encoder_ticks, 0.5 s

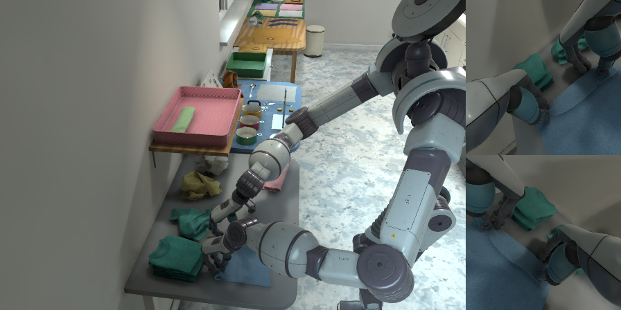R joints 63 10 -78 83 22 -72 65, 666 182 766, -10 -1 -100, 98 16 -10, 20, tips 21 38 153, 29 78 155, 6 78 154. L joints 45 57 -54 97 42 -47 32, 665 345 769, -5 1 -100, -98 19 5, 0, tips 21 -44 154, 30 -62 155, 6 -62 154. Torso joints 535. Base. Camera 456 1285 1892, 13 -82 -56, -99 -15 -1
2769,2159,1155,2988,2293,1223,2792,20,21,38,153,29,78,155,6,78,154,2560,2696,1435,3153,2522,1517,2407,0,21,-44,154,30,-62,155,6,-62,154,535,0,0,2048

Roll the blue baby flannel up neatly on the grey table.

2770,2159,1157,2986,2299,1222,2789,9,21,43,153,29,71,155,6,72,154,2560,2695,1435,3152,2522,1517,2406,0,22,-57,150,30,-58,152,6,-60,152,535,0,0,2048
